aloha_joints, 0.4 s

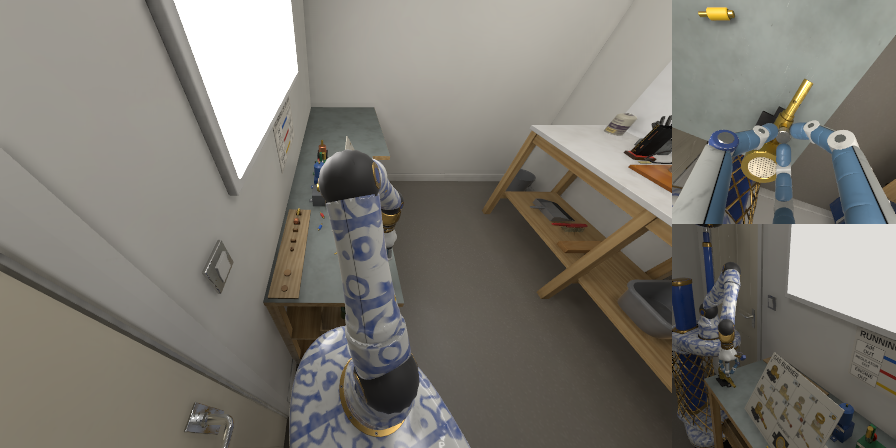R joints 0 35 -43 115 33 44 54, 400 -232 91, -1 0 -100, -44 -90 0, 19, tips 0 -17 145, 15 8 145, -16 9 146. Torso joints 583. Base. Camera 14 117 759, 64 -29 -71, -42 -91 0
[-0.001, 0.604, -0.744, 2.001, 0.578, 0.772, 0.940, 0.13, 0.000, -0.017, 0.145, 0.015, 0.008, 0.145, -0.016, 0.009, 0.146, 0.583, 0.000, 0.000, 0.000]

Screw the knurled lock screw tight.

[0.152, 0.542, -0.546, 2.001, 0.417, 0.722, 0.186, 0.16, 0.000, -0.019, 0.147, 0.016, 0.010, 0.146, -0.016, 0.009, 0.146, 0.583, 0.000, 0.000, 0.000]
